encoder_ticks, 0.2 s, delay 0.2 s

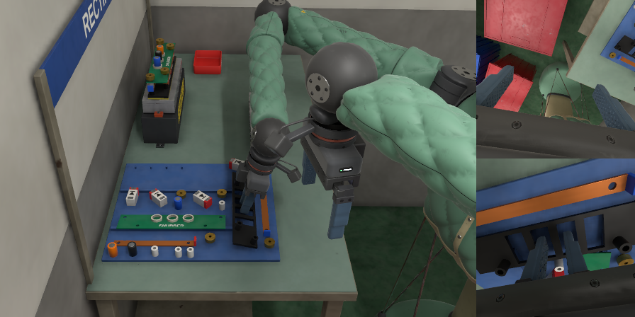R joints 103 50 -105 130 -102 81 92, 632 -165 29, 25 -5 -97, 19 98 0, 23. L joints 135 50 -104 114 -56 97 -117, 607 209 368, 0 0 -100, 0 -100 0, 110. Torso joints 506. Base. Camera 853 729 876, -17 -77 -61, -98 21 2
3225,2613,850,3526,890,2966,3100,23,3582,2615,861,3345,1409,3156,714,110,506,0,0,2048

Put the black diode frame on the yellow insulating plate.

3223,2613,849,3525,887,2965,3100,0,3582,2615,861,3345,1409,3157,714,110,507,0,0,2048
